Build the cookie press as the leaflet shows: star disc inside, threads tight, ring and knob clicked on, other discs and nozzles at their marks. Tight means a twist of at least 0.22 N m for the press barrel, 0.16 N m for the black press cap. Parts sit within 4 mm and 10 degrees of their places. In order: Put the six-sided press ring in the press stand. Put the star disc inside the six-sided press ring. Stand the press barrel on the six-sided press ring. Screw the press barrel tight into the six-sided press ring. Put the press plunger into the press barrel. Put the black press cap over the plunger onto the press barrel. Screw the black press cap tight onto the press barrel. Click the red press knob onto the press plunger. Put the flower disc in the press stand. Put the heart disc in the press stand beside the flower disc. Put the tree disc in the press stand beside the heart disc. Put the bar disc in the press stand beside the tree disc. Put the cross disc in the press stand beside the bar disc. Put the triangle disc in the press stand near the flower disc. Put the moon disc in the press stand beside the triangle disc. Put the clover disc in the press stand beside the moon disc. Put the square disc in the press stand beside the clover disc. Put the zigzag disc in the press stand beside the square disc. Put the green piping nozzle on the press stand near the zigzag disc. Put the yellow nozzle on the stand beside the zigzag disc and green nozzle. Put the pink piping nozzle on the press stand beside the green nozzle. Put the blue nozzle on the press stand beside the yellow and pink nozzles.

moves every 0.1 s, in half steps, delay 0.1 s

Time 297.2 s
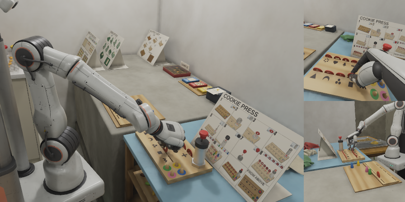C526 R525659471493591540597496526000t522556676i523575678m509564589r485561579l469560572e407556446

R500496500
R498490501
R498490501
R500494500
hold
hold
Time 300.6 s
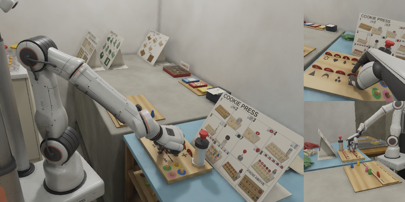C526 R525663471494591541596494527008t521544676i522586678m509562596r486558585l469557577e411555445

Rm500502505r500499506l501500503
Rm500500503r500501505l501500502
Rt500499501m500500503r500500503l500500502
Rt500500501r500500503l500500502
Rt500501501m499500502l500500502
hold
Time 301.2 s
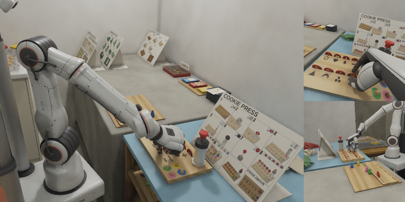C526 R525663470494591541596494527011t522542677i522586678m509562604r486557593l469556583e411555445

R500496500t499502500m500499501l501499501
R500488500l501499501
R499474503t500503500
R497464508t500503500
R491456528t500503500
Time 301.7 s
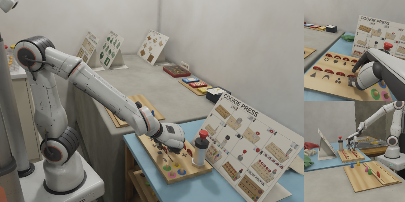C526 R524659471494591541596494527008t521545677i522586678m509562605r486557594l470555584e407556446

R481450555
R474456578497498499500
R468472594495498498500
R466490599495500498500
R465496602497500499500
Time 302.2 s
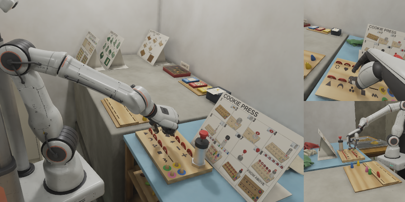C526 R518650492495593537596494528006t521547677i522586678m509562605r486557594l470555584e394559439

R466498599497500499500
R468500594
R468500589499498498500
R466500586497498499500
R467500583
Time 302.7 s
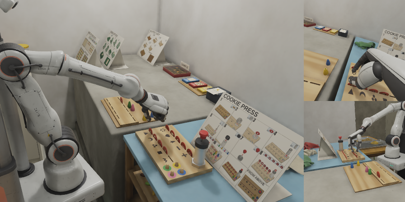C526 R509650517496594533596494529006t521547677i522586678m509562605r486557594l470555584e398559430

R466500584500500500500
R463500583498500501500
R458500587497500499500
R452500592497500499500
R449500596498500501500
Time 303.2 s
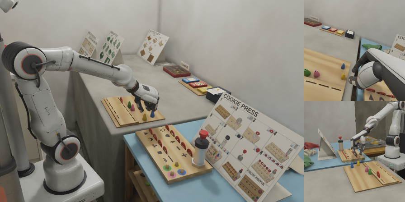C526 R498650541497595530596494529006t521547677i522586678m509562605r486557594l470555584e410556430

R447500592498498501500
R445500591496498502500
R441498588496500500500
R441498588
R440500586498498501500
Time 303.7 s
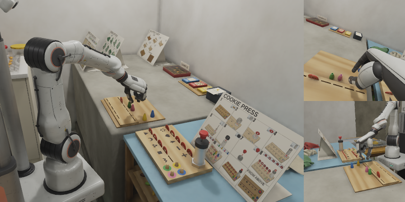C526 R482650566498597526596494529006t521547677i522586678m509562605r486557594l470555584e421555443

R440500585496498502500
R438498585496498500500
R442504581
R447512577498498501500
R460522558498498501500
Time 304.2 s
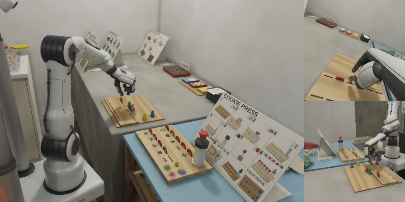C526 R466651589499598521595495530006t521547677i522586678m509562605r486557594l470555584e423557463

R475528533
R490524511
R498510501
hold
hold
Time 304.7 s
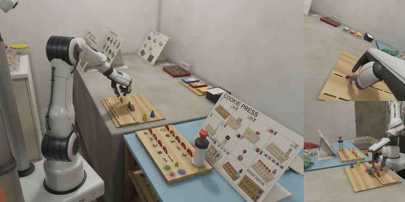C526 R462656594498598521595495530006t521547677i522586678m509562605r486557594l470555584e423559469

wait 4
R500498496
hold
hold
R501498497
hold
R501500497t500503500i500497500
R501514497t500505500i501494500
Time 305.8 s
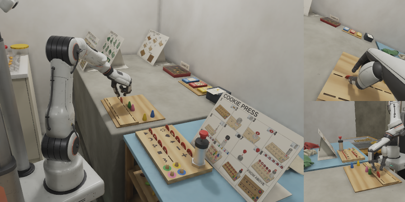C526 R463656593498598522595495530006t521547677i522586678m509562605r486557594l470555584e423558468

R499528498t500505500
R499528498t500505500i501494500
R499516498500500500500t500505500i500494500
R501506497t500505500i500494500
Rt500505500i501495500
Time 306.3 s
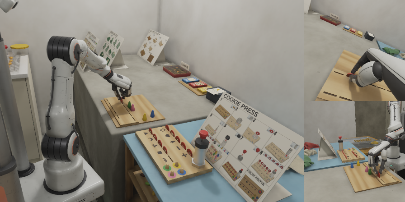C526 R462662593498598521595495531000t521555677i523578679m509562605r486557594l470555584e424559471

Rt500502499i501496499
Rt500506497i501493497m500500498r500500498l500500499
Rt501509496i501490496m500499495r500500496l501500496
R499496498t501510496r500500496l501501496
R499484498t501510497m500500495r500500496l501501496
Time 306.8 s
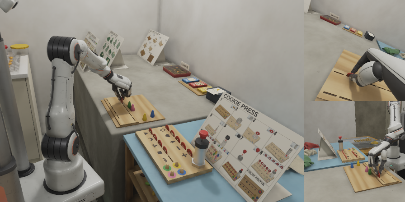C526 R463662593498598521595495531000t521556676i523575678m509561602r486557591l470556582e424559470

R501472497m500500495r500500496l501501496
R501464497i502490497r500501496
R499464498m500500496r500501496l500501497
R499478498m500500496r500501496l500501497
hold
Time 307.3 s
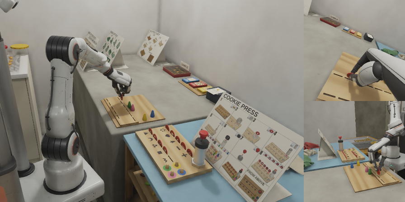C526 R462655593498598521595495531000t521556676i524575679m509561595r486558585l470557576e423558468

Rm500501496r499501496l500501497
hold
hold
R507480490m500502498r500502499l500501499
R517462479
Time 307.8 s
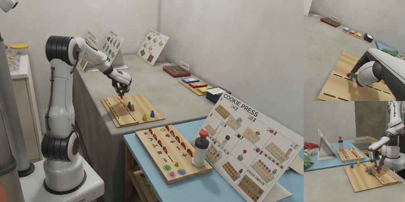C526 R463654593498598521595495531000t521556676i524575679m509562590r486558580l469559573e423558467

R535452460
R550456440t502510497r499502499
R565468425500502500500
R570486418
R572496417
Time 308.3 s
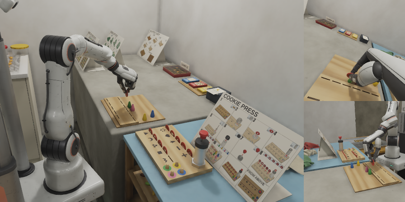C526 R475644579498598522595495530000t522556676i524575679m509564589r485561579l469560572e423555452

R574498416
R572498417499502498500
R571498415
R569498414
R567498410498502496500
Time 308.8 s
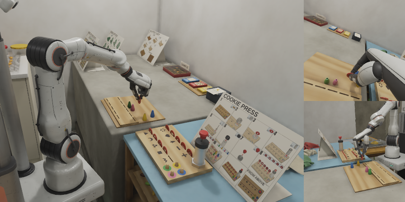C526 R495644556498598522595495530000t522556676i524575679m509564589r485561579l469560572e418555439

R561498411
R557498408
R553500404499502498500
R549500399
R542498400499502498500
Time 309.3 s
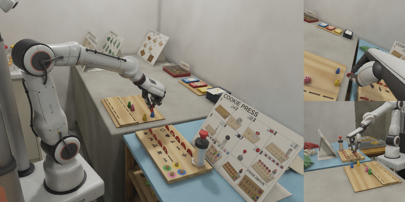C526 R511644531499598522596494529000t522556676i524575679m509564589r485561579l469560572e409556433

R538498399
R532500396499502498500
R530500392
R526500392497502497500
R523500391
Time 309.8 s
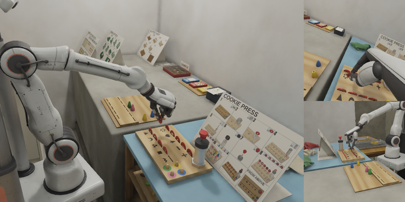C526 R521644503500597523596493528000t522556676i524575679m509564589r485561579l469560572e398558435

R523500391
R522502393
R522510393498502501500
R522518398
R521536405
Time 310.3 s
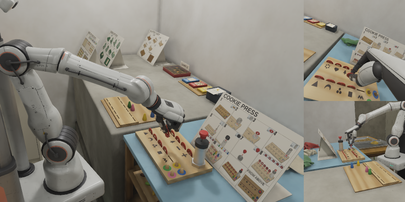C526 R527645473502597523596492526000t522556676i524575679m509564589r485561579l469560572e397558444

R517548422497500499500
R510550449
R502540475
R500522491
hold
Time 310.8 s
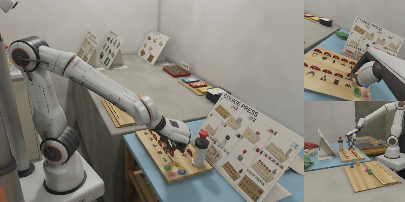C526 R530656458502597523596492527000t522556676i524575679m509564589r485561579l469560572e405556446

hold
hold
hold
Rt503509497i501490496
R499500503
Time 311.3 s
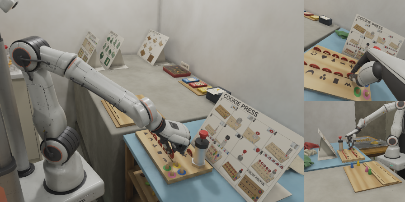C526 R530656458502597522596492526000t522556676i524575679m509564589r485561579l469560572e405556446

hold
R499500503
hold
hold
hold
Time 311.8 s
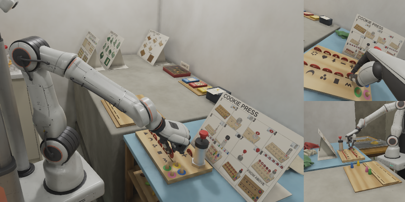C526 R530657459502598522596492527000t522556676i523575678m509564589r485561579l469560572e405556446

R499506498500496500500
R499510498500494500500
R499510498
R500508500
R500506500
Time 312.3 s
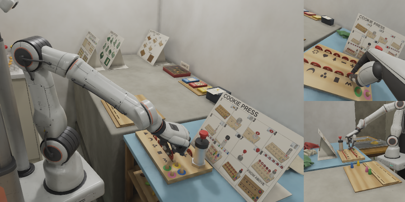C526 R530658458501597522595492529000t522556676i523575678m509564589r485561579l469560572e407556446

hold
hold
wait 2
R500498500
R500490500
R500490500
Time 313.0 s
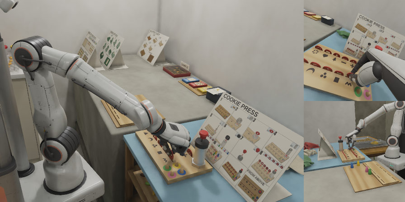C526 R530658458501597522595492529000t522556676i523575678m509564589r485561579l469560572e406556446

hold
hold
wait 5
R499502498508494503500t501509498
R500506496512492503500
R502508495510496502500
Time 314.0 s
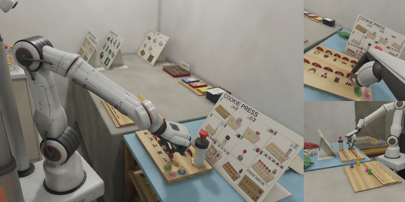C526 R530658458499596527595492532000t522556677i523575678m509564589r485561579l469560572e410556446

R502506499
R500506500
R500504500
hold
hold
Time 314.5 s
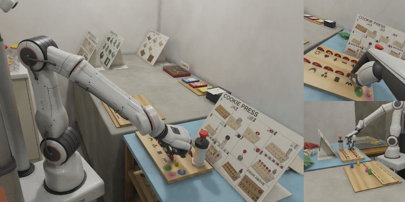C526 R530659458498596528594492532000t522556677i523575678m509564589r485561579l469560572e411555446

hold
R500508500
R500518500
R500518500
R498514501
R498508501
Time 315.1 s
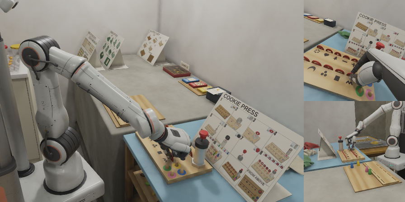C526 R530663458498596528594492532000t522556677i523575678m509564589r485561579l469560572e413555445

hold
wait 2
R500500500t501505499i501495499
Rt500499500i500499500
Ri500501500
Rt500498500i500501499
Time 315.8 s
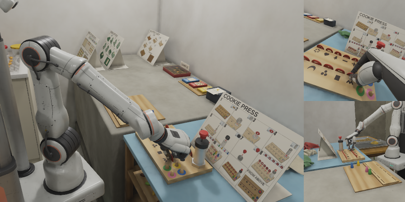C526 R530663458498596528594492532000t522555677i523576679m509564589r485561579l469560572e414555445

Rt500498500i500502500
R500500500t500497500i499503500
Rt500492500i499509500m500498506r500498505l501498504
R500496500t500494500m500499506l500498504
R500488500m500498511r500497509l501497508
